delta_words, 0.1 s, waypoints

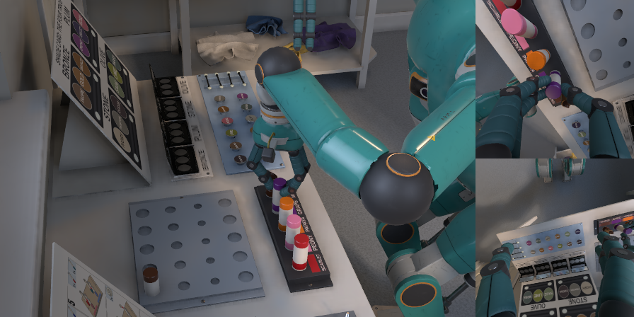R 126 561 1182, 0 100 0, 0 0 -100, 126, tips 0 -75 146, 12 74 147, -12 74 147. L 77 742 909, 4 100 -1, -94 4 33, 13, tips 0 16 144, 12 -13 146, -12 -15 146. Camera 816, 0 60 80, 100 0 0

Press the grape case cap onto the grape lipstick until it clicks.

R right 0 L down 6 tipaway 0 close 12t500500499i500501500m500501500
